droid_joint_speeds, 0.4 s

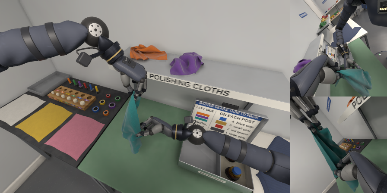R joints 39 48 -69 115 117 -14 17, 406 27 267, -37 91 -20, 93 38 0, 0, tips 16 41 125, 25 48 125, 6 47 125, -10 43 56, -22 41 51. L joints 109 35 -96 98 131 -65 -44, 462 35 420, 0 0 -100, 20 98 0, 0, tips 15 -44 124, 25 -48 125, 5 -49 126, -10 -43 56, -22 -42 51. Torso joints 804. Head 0 43. Camera 133 0 721, 73 0 -68, 0 -100 0

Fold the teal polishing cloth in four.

[0.05, -0.04, 0.26, -0.34, 0.34, -0.80, -0.46, 1.00, 0.000, 0.000, 0.000, 0.000, 0.000, 0.000, 0.000, 0.000, 0.000, 0.000, 0.000, 0.000, 0.000, 0.000, 0.000, 0.09, 0.19, -0.10, 0.24, -0.18, 0.22, 0.41, 1.00, 0.000, 0.000, 0.000, 0.000, 0.000, 0.000, 0.000, 0.000, 0.000, 0.000, 0.000, 0.000, 0.000, 0.000, 0.000, -0.002, 0.00, 0.00]
